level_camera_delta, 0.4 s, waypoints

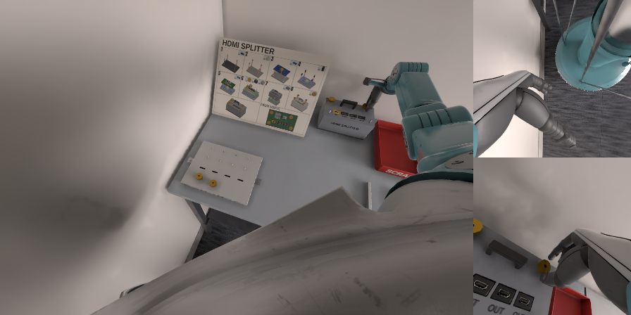R 529 529 591, -1 100 -2, 49 2 87, 18, tips 12 23 124, 16 69 126, 6 43 74. L -208 836 -228, 31 70 -64, 28 -71 -65, 96, tips 15 12 123, 21 -106 124, 4 -106 125. Base. Head -26 57. Camera 1480, 0 84 54, 100 0 0

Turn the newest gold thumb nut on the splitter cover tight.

R484500513500500500498t505502500i500500500m500501499 L500500500499500500500 B500500500 E501500
